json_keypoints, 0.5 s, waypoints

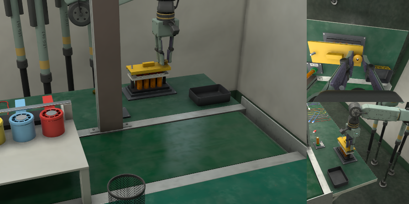R 722 18 126, 0 0 -100, 33 94 0, 23. Camera 1673 -970 633, -64 63 -45, 70 72 1
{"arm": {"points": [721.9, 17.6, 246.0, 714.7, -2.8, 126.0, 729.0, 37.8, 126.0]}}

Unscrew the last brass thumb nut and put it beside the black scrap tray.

{"arm": {"points": [721.0, 17.5, 247.8, 734.3, 5.4, 127.9, 708.0, 29.5, 127.8]}}
